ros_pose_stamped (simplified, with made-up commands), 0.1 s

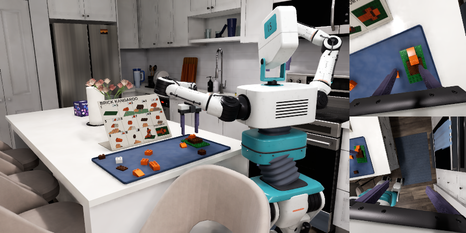R 356 -261 422, 0 0 -100, 0 -100 0, 128. L 459 251 76, 1 0 -100, 9 -100 0, 75. Base. Camera -1009 858 527, 92 -32 -22, -34 -94 -2
right_pose: {position: {x: 0.3559, y: -0.2611, z: 0.4223}, orientation: {x: -1.000, y: 0.001, z: 0.000, w: 0.001}}
right_gripper: {position: 0.1280}
left_pose: {position: {x: 0.4594, y: 0.2512, z: 0.0764}, orientation: {x: -0.999, y: -0.043, z: -0.004, w: 0.001}}
left_gripper: {position: 0.0751}
base: {forward: 0.0000, left: 0.0000, turn_left: 0.000}

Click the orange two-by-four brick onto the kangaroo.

right_pose: {position: {x: 0.3554, y: -0.2608, z: 0.4225}, orientation: {x: -1.000, y: 0.001, z: 0.000, w: 0.000}}
left_pose: {position: {x: 0.4258, y: 0.2879, z: 0.0759}, orientation: {x: -0.998, y: 0.058, z: -0.002, w: 0.002}}
left_gripper: {position: 0.0835}
